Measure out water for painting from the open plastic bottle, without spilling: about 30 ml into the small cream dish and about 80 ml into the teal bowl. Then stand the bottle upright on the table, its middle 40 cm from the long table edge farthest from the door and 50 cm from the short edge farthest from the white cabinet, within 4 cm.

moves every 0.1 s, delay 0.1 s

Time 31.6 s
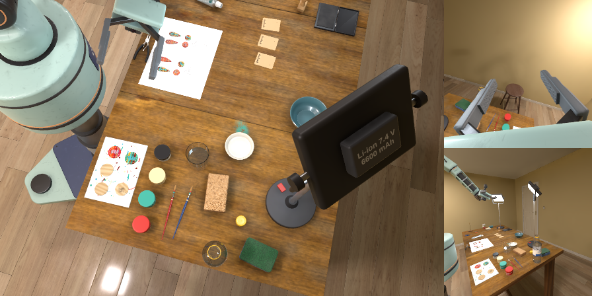C572 R455636329488507401410458508080e394568399

hold
R500502499
R501504497501500500500
R503511494502499499500
R505517490503498498500
R507527485504497497500
R510534481505496496500
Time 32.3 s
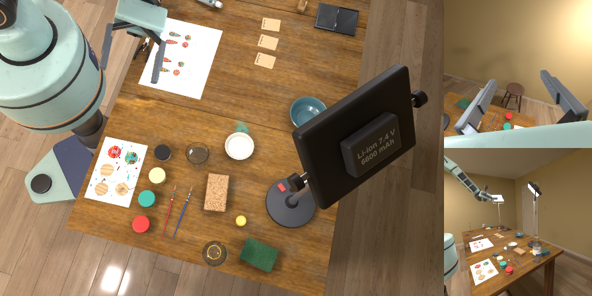C572 R456639328489509401409459507080e396569399

R513543476507495495500
R515550473508494495500
R517556470509494494500
R517559468510494494500
R518560467510493493500
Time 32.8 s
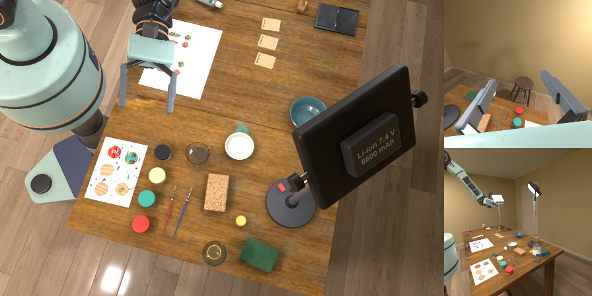C572 R461658318496518402406465497080e407574396

R518561468511493493500
R518561468510493493500
R519561468510493494500e534527473
R519560468510493494500
R518560468510493494500
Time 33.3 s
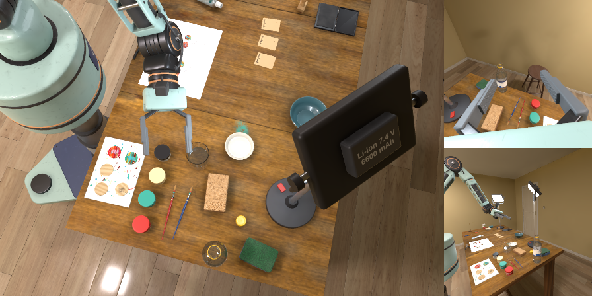C572 R469684304508532406404475484080e423584388

R518560469510493493500
R519560469510493493500
R520560469510493493500
R519558468510493494500
R518555469509493494500
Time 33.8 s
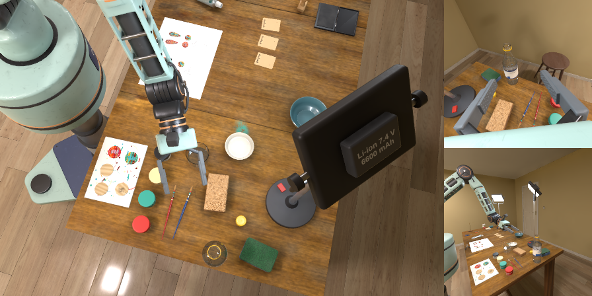C572 R477709290520544412405488472080e435599374

R518551470508494495500
R516545472506495495500
R514538474505496496500
R512529478503497497500
R509521482502498498500
